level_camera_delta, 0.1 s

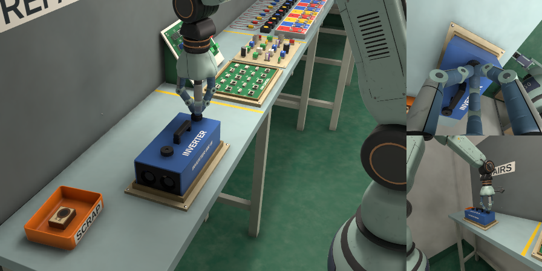R -13 501 888, 0 100 0, 90 0 -44, 0, tips 0 -8 145, 7 3 145, -6 4 145. Base. Camera 613, 0 54 84, 100 0 0

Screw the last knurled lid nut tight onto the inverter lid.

R500497500500463500504t500498502i502502501m497501501 B500500500
